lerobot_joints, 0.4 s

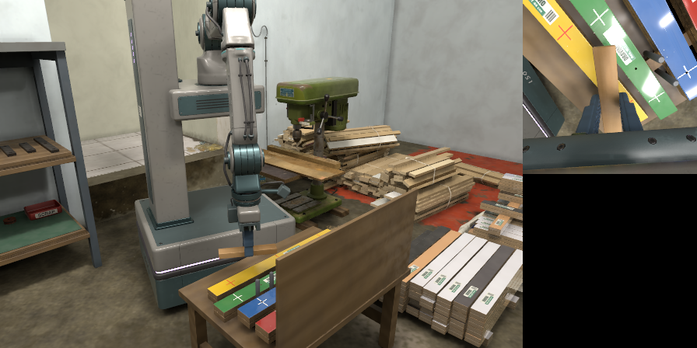R joints 103 77 0 86 1 17 -88, -56 -504 362, 0 0 -100, -27 -96 0, 24. Torso joints 309. Base. Camera -356 -1255 831, 39 86 -33, 91 -42 -1
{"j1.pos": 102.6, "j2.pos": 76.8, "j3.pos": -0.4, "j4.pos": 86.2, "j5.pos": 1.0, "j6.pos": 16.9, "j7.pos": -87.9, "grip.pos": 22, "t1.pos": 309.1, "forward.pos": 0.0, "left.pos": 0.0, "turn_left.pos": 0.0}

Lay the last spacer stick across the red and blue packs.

{"j1.pos": 98.6, "j2.pos": 80.0, "j3.pos": -4.1, "j4.pos": 75.9, "j5.pos": 9.2, "j6.pos": 24.4, "j7.pos": -73.3, "grip.pos": 0, "t1.pos": 309.1, "forward.pos": 0.0, "left.pos": 0.0, "turn_left.pos": 0.0}
